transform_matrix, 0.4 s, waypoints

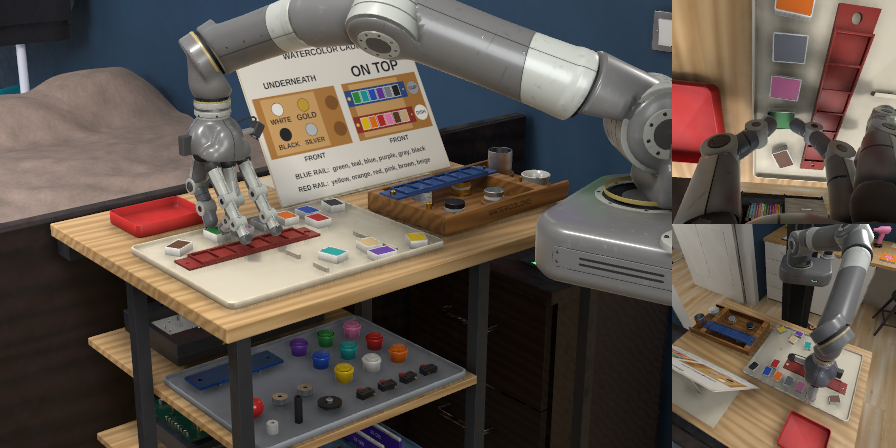R 744 129 43, 0 0 -100, -97 24 0, 16, tips 0 -22 176, 30 117 164, 0 17 179, -30 118 163. Camera -444 1458 639, 55 -77 -33, -82 -58 -1
matrix: -0.238 -0.971 -0.001 0.744 -0.971 0.238 0.002 0.129 -0.002 0.001 -1.000 0.043; gripper: 0.016; thumb: 0.000 -0.022 0.176; index: 0.030 0.117 0.164; middle: 0.000 0.017 0.179; ring: -0.030 0.118 0.163

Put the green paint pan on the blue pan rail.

matrix: -0.237 -0.972 -0.001 0.722 -0.971 0.237 -0.003 0.090 0.003 0.000 -1.000 0.083; gripper: 0.001; thumb: 0.000 -0.019 0.175; index: 0.030 0.118 0.163; middle: 0.000 0.013 0.177; ring: -0.030 0.119 0.161
